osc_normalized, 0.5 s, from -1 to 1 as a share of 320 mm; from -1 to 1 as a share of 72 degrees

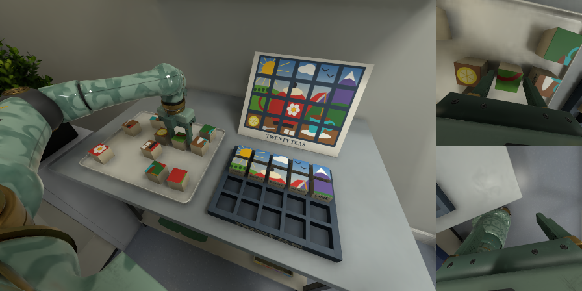R 350 -291 79, 0 0 -100, 0 -100 0, 110. L 511 379 44, 0 0 -100, 10 -99 0, 62. Base. Head 30 45. Camera 192 41 450, 61 35 -71, 50 -87 0

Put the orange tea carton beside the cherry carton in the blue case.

[0.000, 0.000, 0.000, 0.000, 0.000, 0.000, -1.00, 0.000, 0.003, -0.008, 0.000, 0.002, 0.000, 0.28, 0.000, 0.000, 0.000, 0.000, 0.000]
